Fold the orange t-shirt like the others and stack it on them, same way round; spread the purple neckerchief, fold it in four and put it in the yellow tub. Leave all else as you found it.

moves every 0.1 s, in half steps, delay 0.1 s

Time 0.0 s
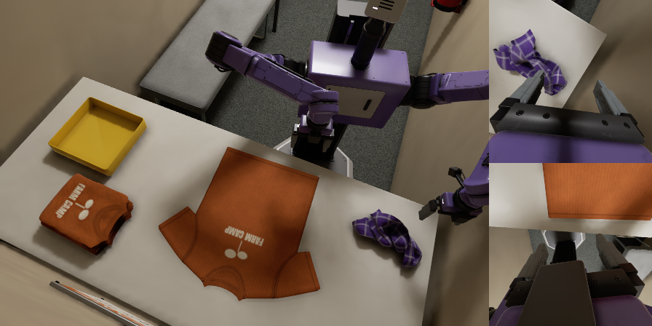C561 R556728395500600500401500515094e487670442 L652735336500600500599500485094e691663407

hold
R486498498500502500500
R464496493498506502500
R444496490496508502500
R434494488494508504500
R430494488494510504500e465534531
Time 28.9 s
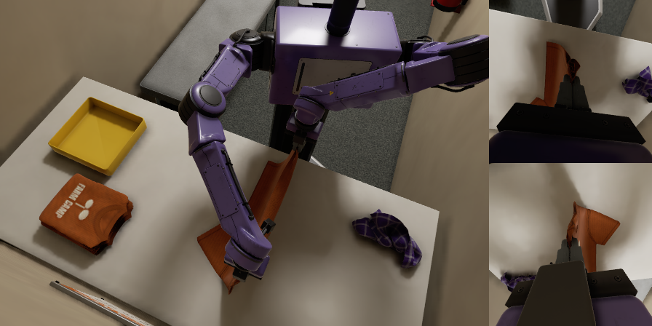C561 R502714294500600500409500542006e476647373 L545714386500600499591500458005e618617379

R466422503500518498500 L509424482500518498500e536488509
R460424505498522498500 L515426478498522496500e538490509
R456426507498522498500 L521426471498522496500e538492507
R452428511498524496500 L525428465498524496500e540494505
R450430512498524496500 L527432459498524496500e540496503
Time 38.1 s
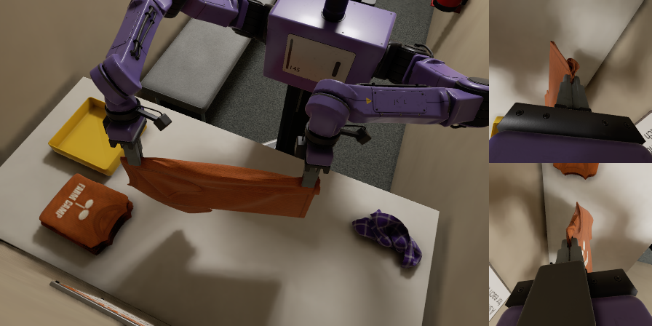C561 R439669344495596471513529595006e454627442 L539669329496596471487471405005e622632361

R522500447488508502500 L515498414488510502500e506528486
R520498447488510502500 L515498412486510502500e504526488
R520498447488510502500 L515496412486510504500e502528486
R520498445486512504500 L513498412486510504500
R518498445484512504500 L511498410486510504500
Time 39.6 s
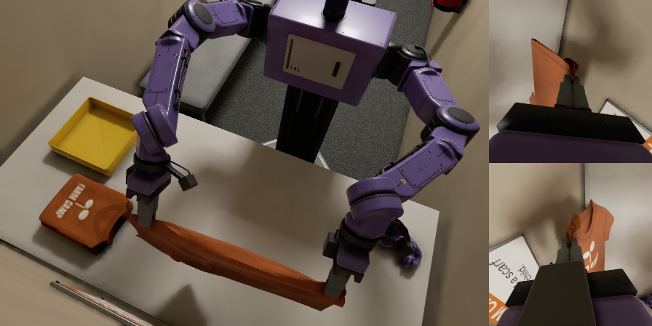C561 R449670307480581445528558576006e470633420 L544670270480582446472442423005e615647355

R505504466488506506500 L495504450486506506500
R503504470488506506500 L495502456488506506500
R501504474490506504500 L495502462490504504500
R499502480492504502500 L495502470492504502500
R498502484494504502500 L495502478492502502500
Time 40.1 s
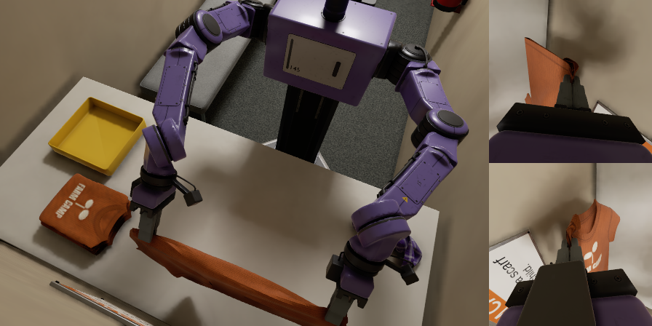C561 R450671300475576440529565570006e474636416 L544671260475576440471435430005e610650355

R500502490496502502500 L494500486494502502500
R500500494496502502500 L498498492
R500498498 L500498496
hold
hold
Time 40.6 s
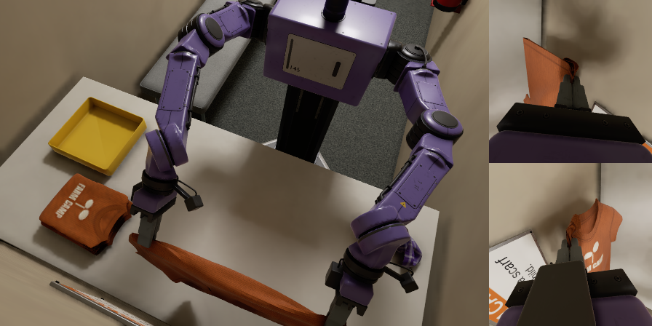C561 R450671298473574438529567568006e475637415 L543671258474574439471433432005e608650355

hold
hold
hold
hold
hold
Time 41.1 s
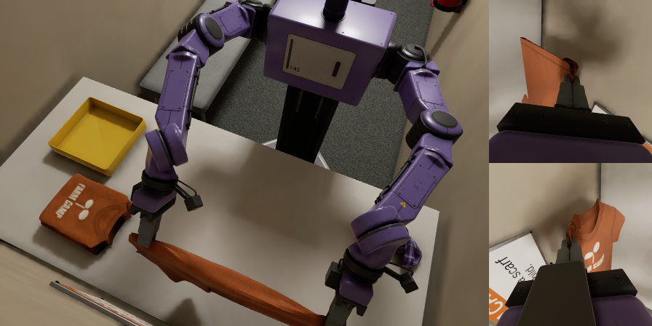C561 R450671298473574438529567568006e475637415 L543671258474574439471433432005e608650355

hold
hold
hold
hold
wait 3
R500500500e514490498
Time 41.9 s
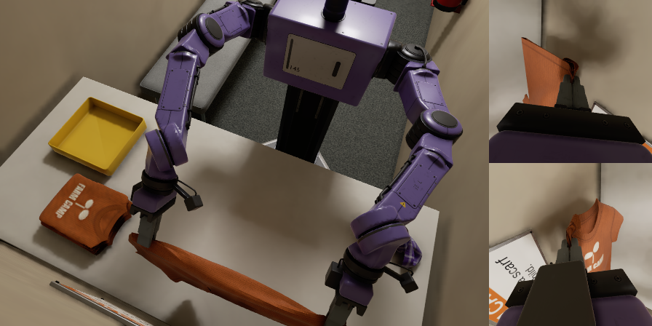C561 R450671298473574438529567568006e475637415 L543671258474574439471433432005e608650355

Re524482497
Re530480495
Re530484495
Re530486495
Re530488495
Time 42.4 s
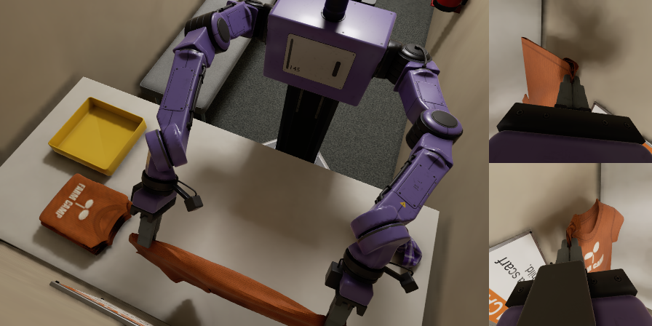C561 R450671298473574438529567568006e480634414 L543671258474574439471433432005e608650355

Re530492493
Re532494493
Re532498491
R500500502e530498491
R502510504502500500500e522498495 L502510504
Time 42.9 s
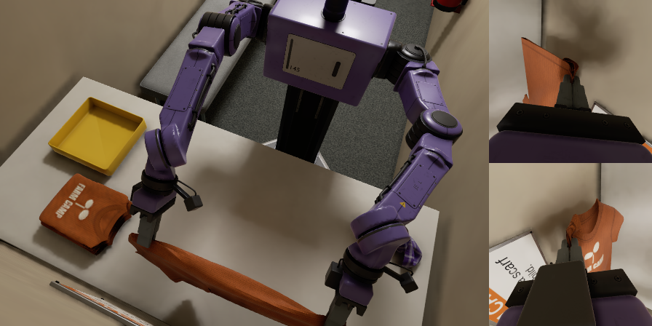C561 R450671298473574438529567568006e487632413 L543671258474574439471433432005e608650355

R502524508e514492500 L504524508502500500500
R506536514502500498500e510484504 L508538514
R507542520502500498500 L509544518504502500500e540524493
R509546524504500498500 L511546524e544524491
R513548528504500498500 L513548526504500498500e540520495
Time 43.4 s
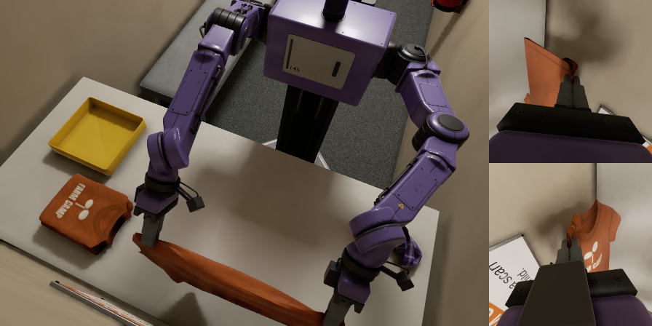C561 R451678301474575440530566569006e492628414 L544678260474575440470434431005e616654354

R515550532504500498500 L513550532504500498500e544518497
R515550536506500498500 L515550536506500498500
R517552543506500498500 L517550543506500498500
R521552547506500496500 L521552547506500496500
R522552553506500496500 L522554551506502496500
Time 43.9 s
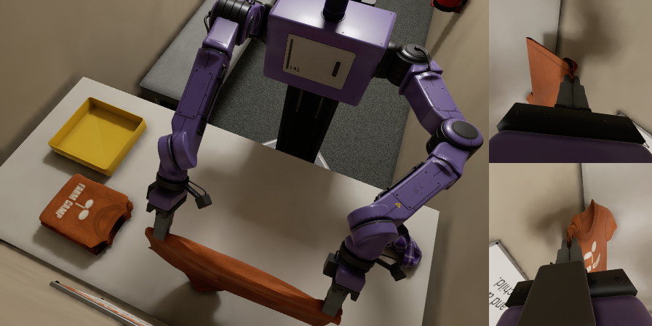C561 R454690309475578443531562572006e495623417 L548690269475578443470437428005e627657354

R522552555506500498500 L522554553506502496500
R522554557506502498500 L522556557506500498500e548516507
R524558559506502498500 L524556557506500498500e548518509
R526560559506500496500 L526558559506500498500e546522509
R526560559506500496500 L526560559506500496500
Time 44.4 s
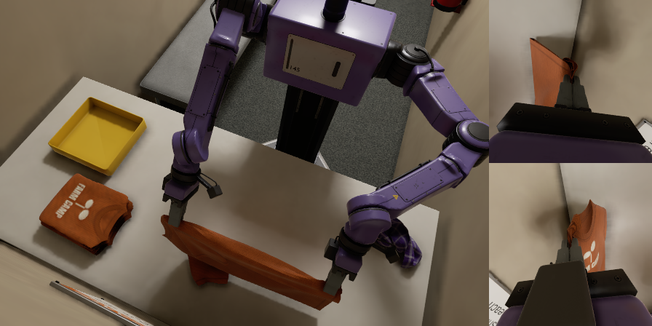C561 R460703322477581446532559574006e498618421 L553703281476581446468441426005e639661355

R524562561506500496500 L526562561506500496500
R524564563506500498500 L524564563506500496500
R526564565506500498500 L526566563506500498500
R528564565506500498500 L526564563506500498500
R528562565506500498500 L528564563508500498500e536522515
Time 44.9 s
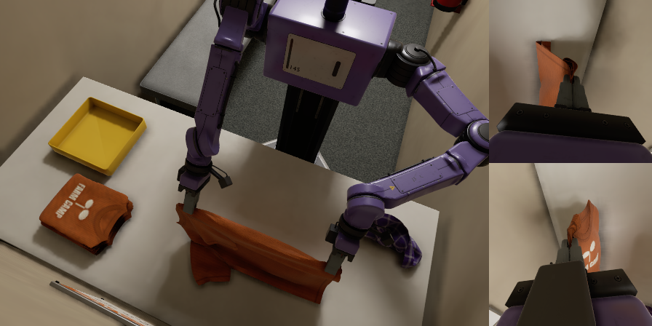C561 R465717335478584450533555577006e500616422 L559716294478583449467445423005e646664358

R526562565506500498500 L528564565506502496500e534522513
R526562565506500498500 L526564563506502496500e530524517
R526564563506500498500 L526564563
R526564563 L526562561504500498500
R526562561504500498500 L526562563504500498500
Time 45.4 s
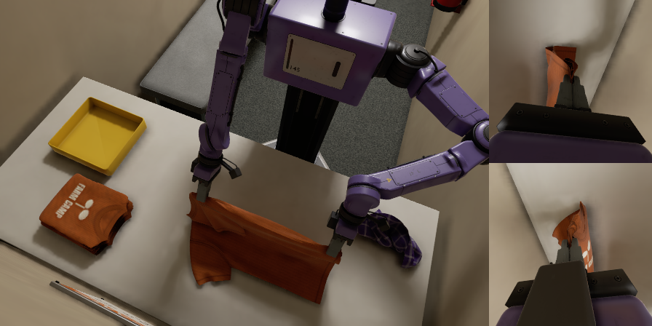C561 R472731350480586453534551579006e501616422 L565732309479586453466449421005e654669362

R526560561504500496500 L524560561504500498500
R524558561 L524560561504500498500
R524554559504500498500 L524556559504500498500
R524552559504500498500 L526552557504500498500
R524546557 L526548557
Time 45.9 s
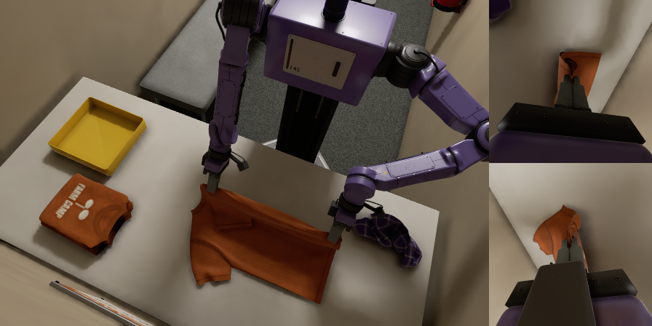C561 R478746364481588456534548581006e500620418 L571746323480587456465451420005e660672365

R524544557 L524544557
R522540555 L522540555e519520519
R522538555e492522484 L520538553
R520534551e480520487 L520536551
R521532549e472524489 L521532547
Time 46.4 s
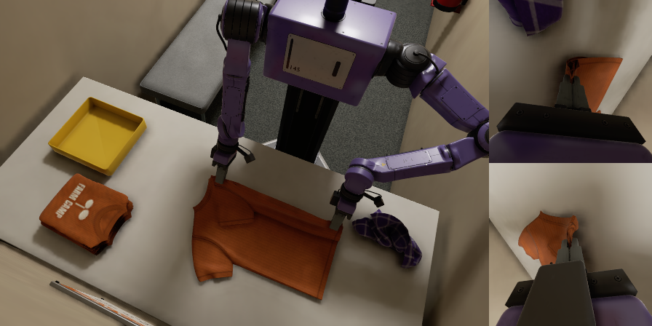C561 R483756377482588457535547581006e499625415 L577756336481588457465452419005e664676369

R517530545e478524487 L519528545
R517526543e490522488 L517526543
R517522539e488522488 L517522539
R515520536e480520491 L517520535
R509512524e478514495 L511512524
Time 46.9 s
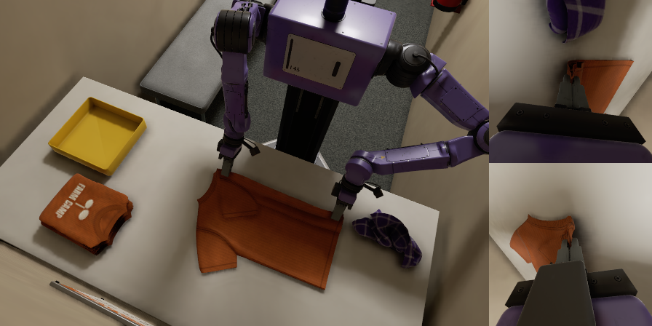C561 R488763388482588457535547581006e494631411 L582763347481588457465452419005e668679373

Re486508500
hold
hold
L500500500
hold
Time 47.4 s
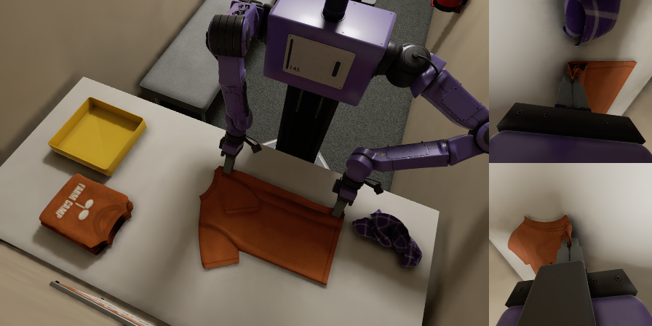C561 R489764390482588457535547581006e492632411 L582765350481588457465453419005e668679374

R500500500
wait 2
R504506506500502502500 L502506506
R506512510498502502500 L506510510498498500500
R508514514496502502500 L508512514496498500500
R508510512494500502515 L506508514496500502515
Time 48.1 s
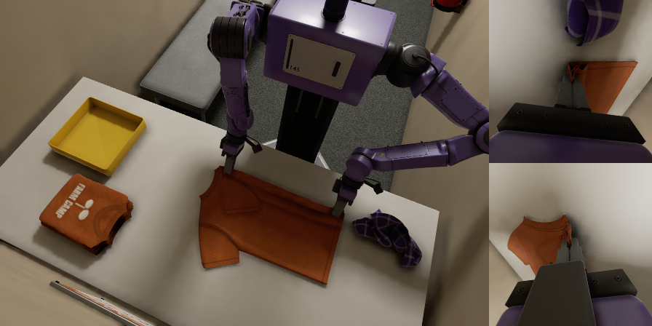C561 R490765391481588456535548581006e493633410 L583765350481588456465452419005e668679374

R504504510e498510494 L504504510
R502500506498500502509e490504500 L504500506498500500510
R502496506502500500500 L504496504500500500500
R504494508504500498500 L504494508504500498500
R506492512508500496500 L504492514508500496500
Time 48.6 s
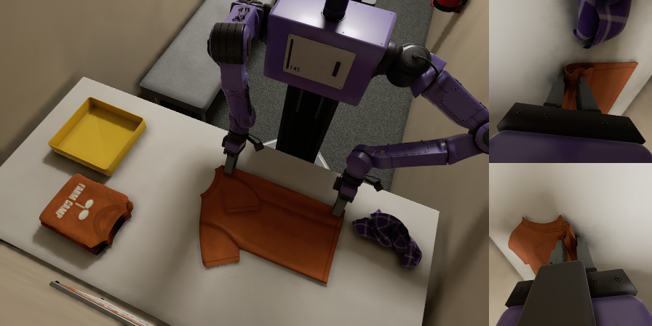C561 R491766393480587455534549580026e492635410 L584766353480587455466451420026e670680375

R507490518512500494500 L507490518512500494500
R507486522516500492500 L509486520516500492500
R509480522518500493500 L509480520518500493500
R507472518522500491500 L507470518520500491500
R508462512524500491506 L506460514524500491505
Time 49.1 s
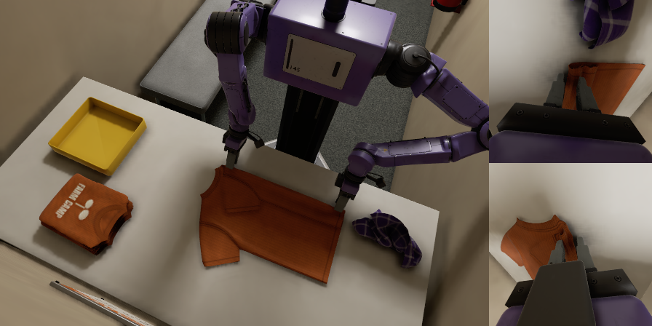C561 R492763397484592463536540584026e491630413 L586764357484592463464460416026e671678375

R502448504524500489500 L502448504524500489500
R500438496524500489507 L498440498524500489512
R494434490524500489500 L494436490524500489500
R492434484524500489507 L492436484526500491507
R493440480524500491500 L493440482524500491500
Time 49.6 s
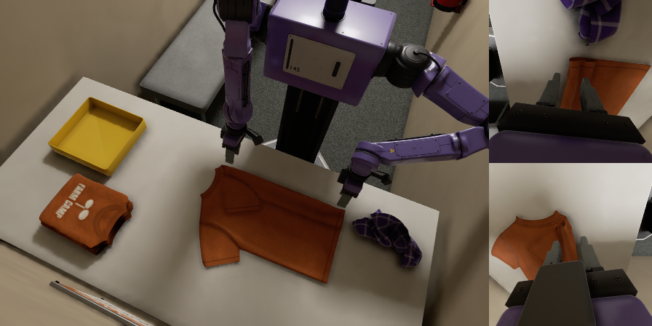C561 R493750397493598483539518590046e502613425 L586750357493598483461482410046e669671373

R493448480522500491504e547480521 L493446482522500491503
R494462486520500493500e522490513 L492460486518500491500
R494472492516500492500 L494472492516500492500
R496486498510500496500 L496486498
hold
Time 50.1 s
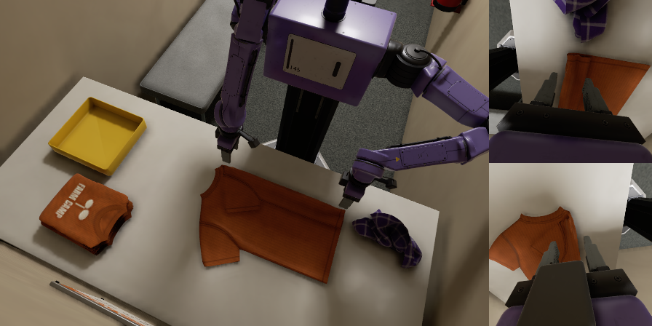C561 R491740394500600499540501592050e509610429 L584740354500600499460499408049e665667369

hold
hold
R500500500
R498500498500498500492 L498500498500500500493
R492500492500488500500e484500496 L492500494
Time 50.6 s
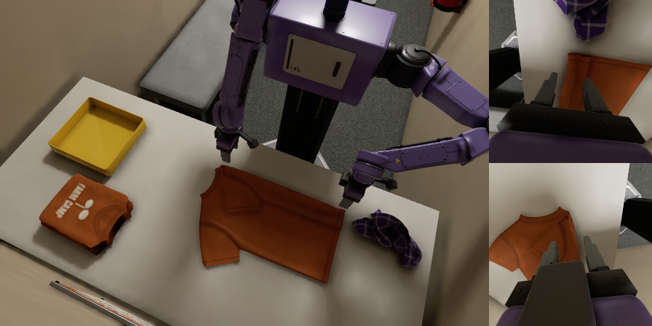C561 R491739394500600500540500592050e509610429 L584739354500600500460500408049e665667369

R488502486500474500500e468502493 L484502490e486506490
R485502480500466500500e464504493 L480504487500502500500
R483504477500464500500e470508493 L478504485
R481502475500464500500e474508493 L478502483500504500500
R483502477500462500500e476508491 L478502483
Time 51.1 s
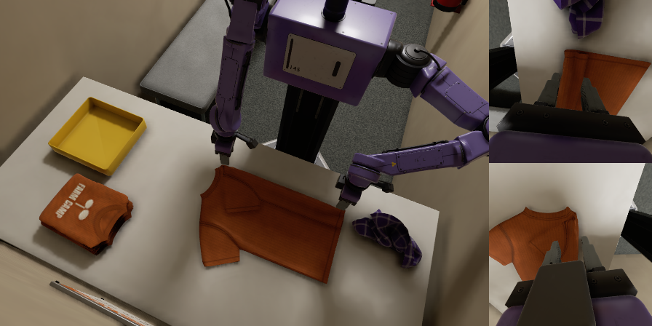C561 R488740390500600500519500598042e502611427 L581740351500600500459500409042e661668366

R483500475500462500500 L478504485
R483500475500460500500 L478504485500502500500
R481502475500460500500 L478504483500504500500
R481502475500460500500 L478502483
R481502475500460500500 L476502483500504502500
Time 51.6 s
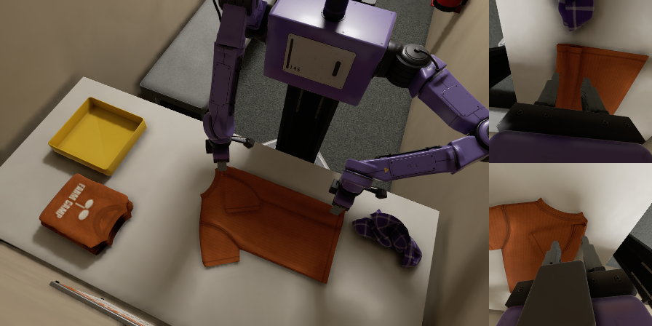C561 R484740384500600500487500599042e496613425 L576741347500600500457500410042e655668362

R481502475500460500500 L476502483
R481502475500460500500 L476504483500502500500
R481504475500458500500 L476504483500502500500
R481502473500458500500 L477504481500504500500
R481502473500458500500 L477504481
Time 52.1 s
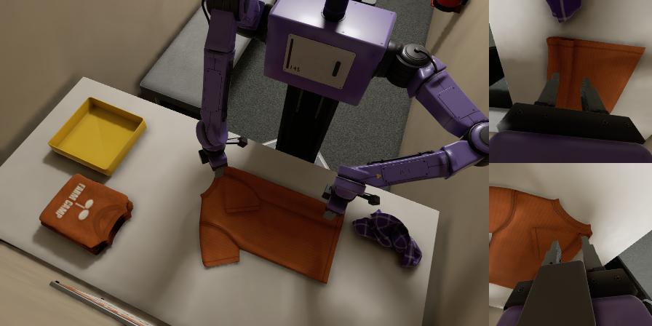C561 R479741378500600500455500589042e490617424 L570742343500600501455501411042e650669359

R481502473500458500500 L476504483500504500500
R481504475500456500500 L476504483
R481504475500456500500 L475502481498504500500
R481504475500456498500 L475502481
R483502475498456498500 L475504481500504500500
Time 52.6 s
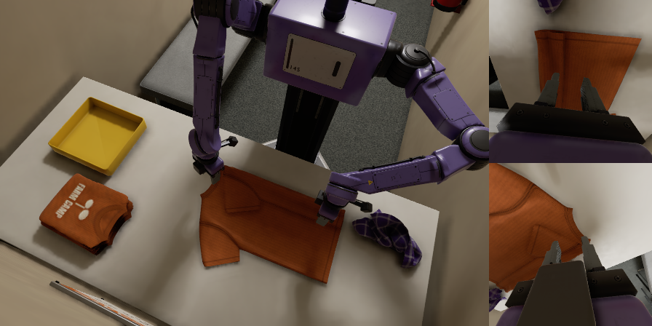C561 R475741373500600501429499570042e484620423 L565743339500600501453501412042e645669357

R481504477498456500500 L477504481e474508491
R481504475498458500500e480518495 L476504483500502502500e478512493
R483504477500456500500e480520493 L476502483
R483502477500456500500e476518493 L477502481498504500500
R483504479500456500500e474522497 L477504481500504500500
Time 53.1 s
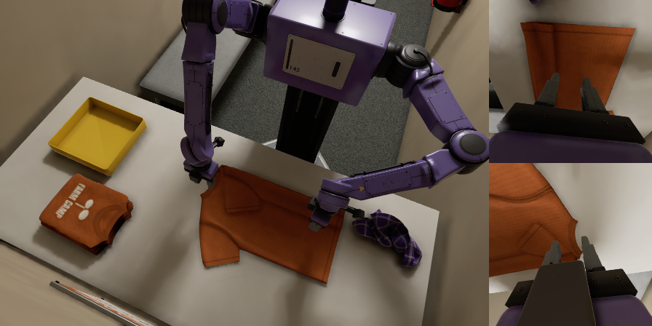C561 R470742366500600500407500537042e476625422 L559743334500600500451500413042e637671355

R481504477500458500500e474522497 L476504483500504500500
R483506479500458500500e474524497 L476504483
R485504480500458500500 L476504483500502500500
R485506480500456500500 L476504483500504500500
R483504479498456500500 L476504483
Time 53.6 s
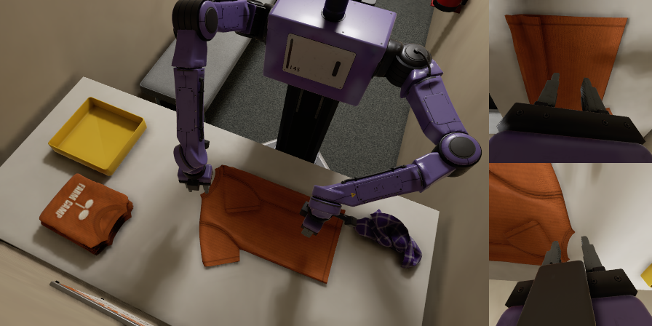C561 R467743362501600501400501506042e472630421 L554744331500600501449501414042e632671354

R483506479498458500500 L478502483
R483504481498460500500 L478502483498502502500
R485504482500460500500 L478502483498504502500
R485504482500460500500 L478504483500504500500
R485506482500460500500 L478504483
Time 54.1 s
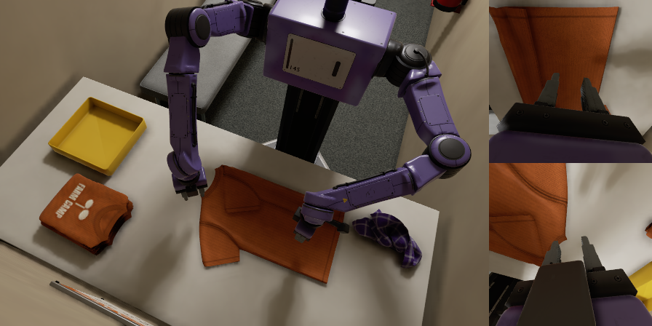C561 R462745357501600500405501469042e466636421 L548745326500600500446500416042e625672353

R485506482500460500500 L478504485500502500500
R485504482500460500500 L478502485
R486504484498462500500 L478502485498504500500e478512501
R486504484498462500500 L480502485
R486504484500462500500 L480504485500502500500
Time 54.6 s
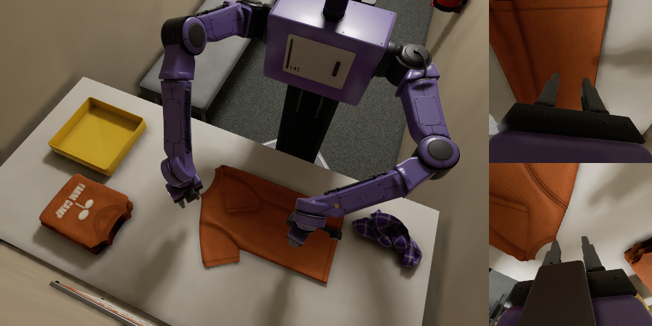C561 R459746353501600500420501440042e463642420 L543746323500600500444500417042e618674353

R486504484500462502500 L480504485500502500500
R486506484500464500500 L480502485
R488504486500468500500 L482502485500502500500
R490502490500478500500
L494500496
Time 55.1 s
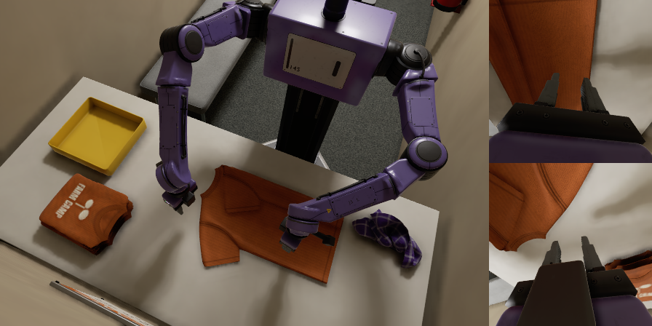C561 R455747349500600501440501420042e462647419 L538747319500600501443501418042e613675353

L500500500
hold
hold
B501500501
B505500511
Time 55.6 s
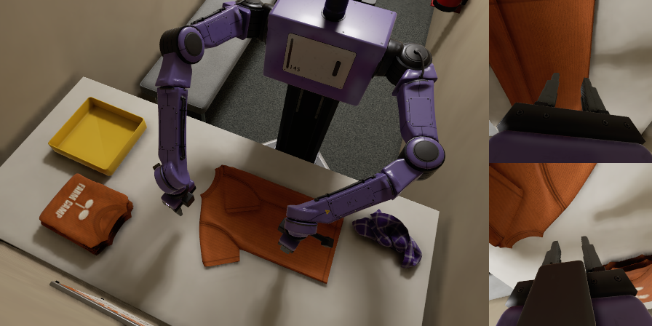C561 R455747349500600501442501418042e461647419 L538747319500600501443501418042e613675353

B513500528
R502502496 L502502496 B521501547
R504504492 L504504492 B526501557
R506504492 B526501557
B521501547
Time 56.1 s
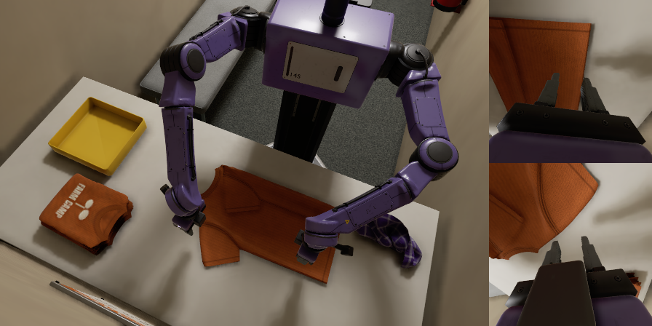C561 R469747325500600501454501411042e467647393 L555747307500600501454501411042e626675351

B513501532
R496494508
R494496508 L496496508
hold
L496500500
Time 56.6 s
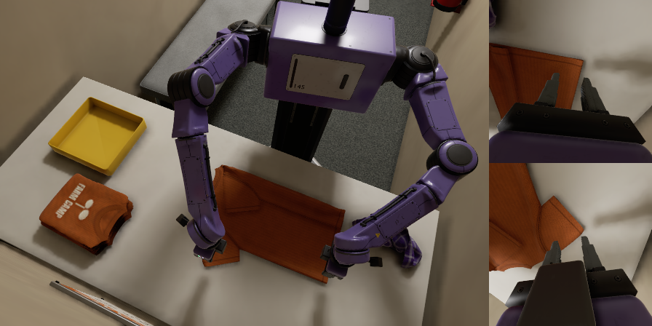C561 R478747314500600501461501408042e470647384 L566747303500600500461500408042e631675352

hold
hold
hold
hold
hold
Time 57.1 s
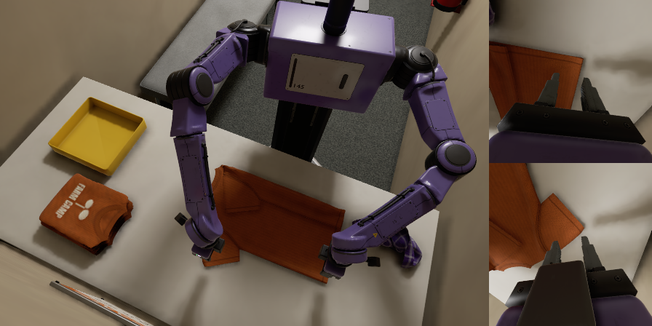C561 R478747314500600501461501408042e469647384 L565747302500600501461501408042e631675351

hold
hold
R500508500 L500508500
R500518500 L502518500
R500534500 L502534500
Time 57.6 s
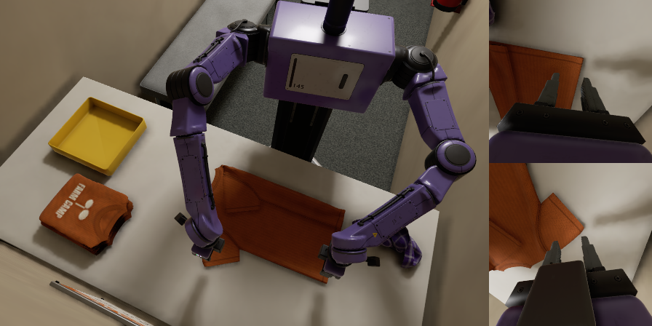C561 R478748314500600501461501408042e470648384 L565748302500600501461501408042e630675351

R500544500 L502546498
R502554500 L502556498
R502558500 L502558496
R502556500 L504558498e490534506
R500552500498500500500 L502552498498502500500
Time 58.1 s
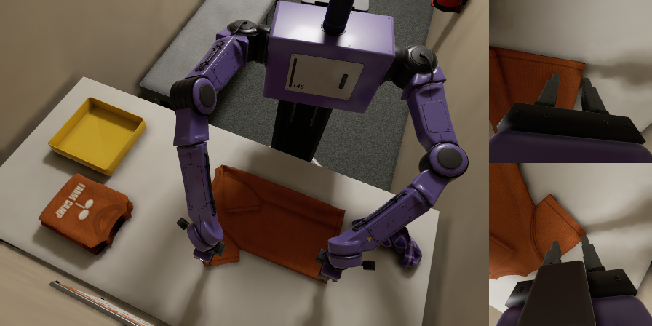C561 R478759314500600501461501408042e471656381 L565759302500600501461501408042e628681352

R500540500 L502542498
R500530500 L502530498
R500516500 L502516500
hold
R500500500
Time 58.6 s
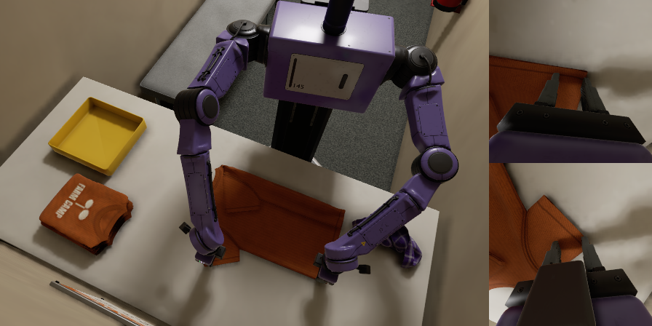C561 R478767314500600500461500408042e472661380 L566767302500600500460500408042e626684353

hold
hold
L500502500
R500504500 L500504500
R500506500 L500506500
R500508500 L500506500
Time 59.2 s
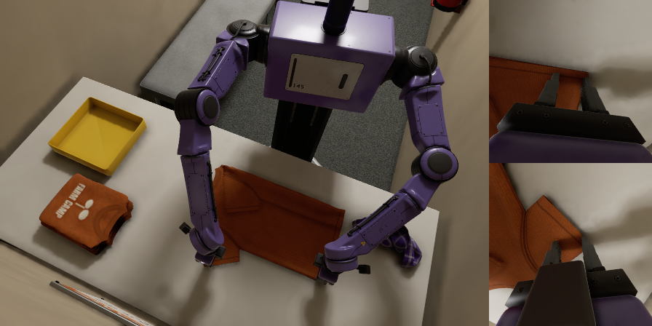C561 R478768314500600500461500408042e472662380 L566768302500600500460500408042e626685353

R502506500 L500506500
R502506502 L498506500
R500506502 L498506500
R500508502 L500506500
L500508500
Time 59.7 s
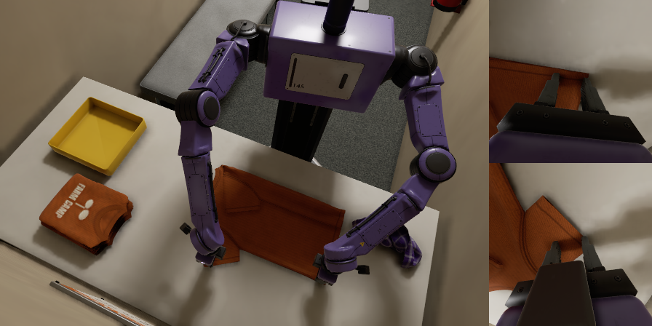C561 R478769314500600500461500408042e473662380 L566769302500600500460500408042e626685353

L500506500
R500508502502500500490 L502506502500500500490
R502508504502500500490 L502506504500500500490
R504506508500500500490 L504506506500500500490
R504508508500500500495 L504506508502500500495
